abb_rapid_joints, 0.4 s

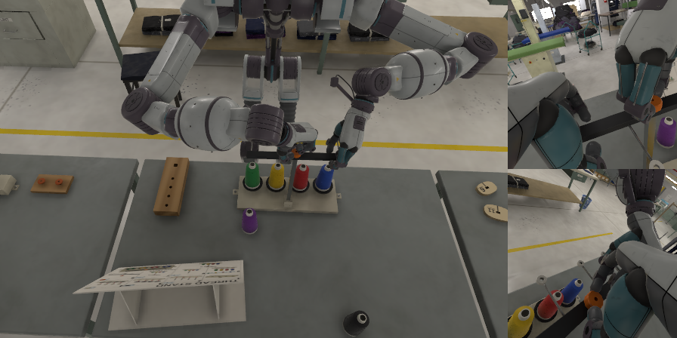R joints 88 26 -59 103 104 -86 -47, 575 73 1081, -4 5 -100, -50 86 6, 11, tips 21 37 133, 30 80 136, 8 56 87. L joints 71 71 -54 140 44 -64 78, 572 177 1062, 13 -35 -93, -99 -2 -13, 21, tips 24 -29 134, 25 -87 135, 9 -54 93. Torso joints 491. Base. Camera 1183 -31 1850, -58 -2 -81, -5 100 0
T_ROB_R: MoveAbsJ [87.8,26.1,-59.5,102.6,103.7,-86.1,-47.4], vmax, fine, tool0;
T_ROB_R: g_MoveTo 10.9;
T_ROB_R: Set_thumb [20.6,36.7,133.3];
T_ROB_R: Set_index [29.8,80.1,136.0];
T_ROB_R: Set_middle [8.5,55.9,86.5];
T_ROB_L: MoveAbsJ [70.7,70.7,-53.7,140.3,44.1,-63.6,77.6], vmax, fine, tool0;
T_ROB_L: g_MoveTo 21.0;
T_ROB_L: Set_thumb [24.1,-29.0,133.5];
T_ROB_L: Set_index [25.2,-86.6,134.9];
T_ROB_L: Set_middle [8.5,-54.3,93.3];
Set_torso [490.9];
Set_base [0.0,0.0,0.0];

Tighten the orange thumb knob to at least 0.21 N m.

T_ROB_R: g_MoveTo 16.0;
T_ROB_R: Set_thumb [24.3,32.7,133.1];
T_ROB_R: Set_index [26.7,83.8,135.7];
T_ROB_R: Set_middle [8.5,55.9,85.8];
T_ROB_L: g_MoveTo 21.1;
T_ROB_L: Set_thumb [24.1,-28.9,133.5];
T_ROB_L: Set_index [25.1,-86.8,135.0];
T_ROB_L: Set_middle [7.8,-54.3,92.8];
